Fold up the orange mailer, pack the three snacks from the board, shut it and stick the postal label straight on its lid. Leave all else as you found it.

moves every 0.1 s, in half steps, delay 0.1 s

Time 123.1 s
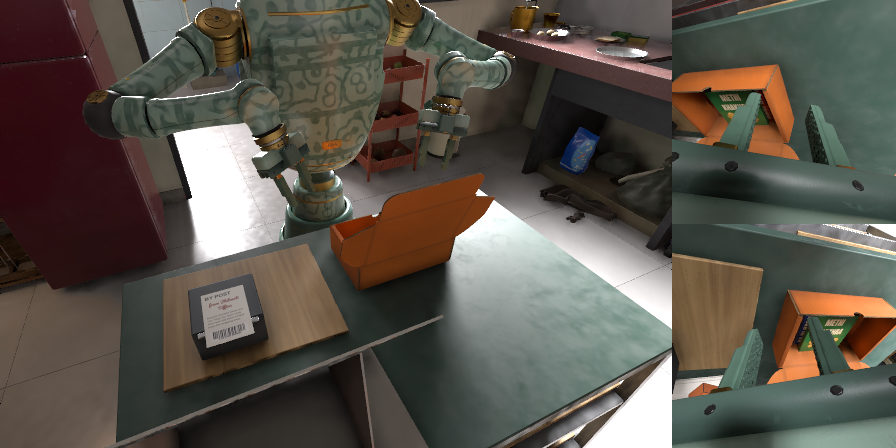C538 R480611419537592487565484574047e387566427 L557611450482592465598516492047e614575522

R517480461498474504511 L517488461490524503510
R539460423497450510500 L535480426482548507500
R552450402497438512500 L548476405479558509500
R550452403497438512500 L548474405477558512500
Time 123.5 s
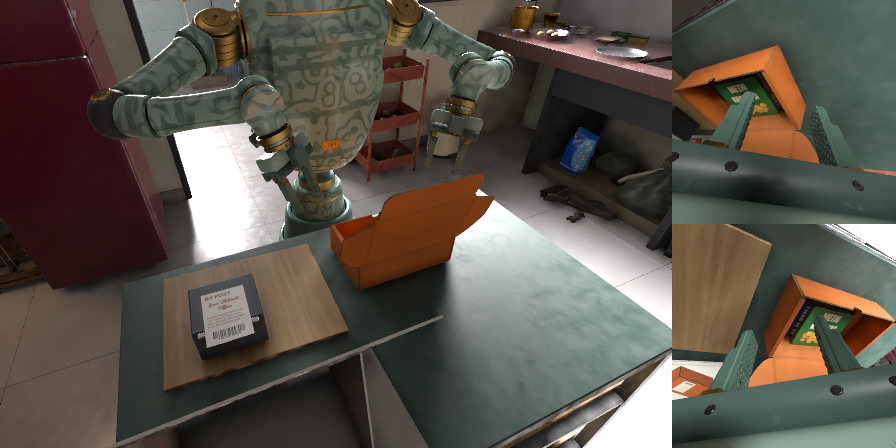C538 R485606409535594494547488587058e392564423 L561609440471588463594518470057e613575522

R544450405495438512500 L544470407477558510500
R544450405493438512500 L544470409477558510500e473514430
R546452403495438512500 L546472409477558510500
R546454403495438512500 L544474409475558510500
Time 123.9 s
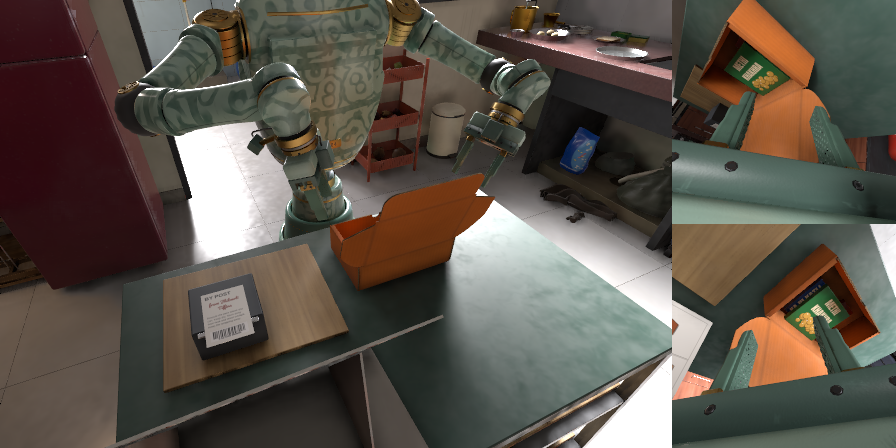C538 R494596389526596506504492600058e411559414 L570603421450580466571516432057e610577511

R542458409493444510500 L539478415477554510500
R537468419493450510494 L529484424478548507495
R527514452494466506500 L496510444486532505500
R519566489496484504482 L459542463492514503488
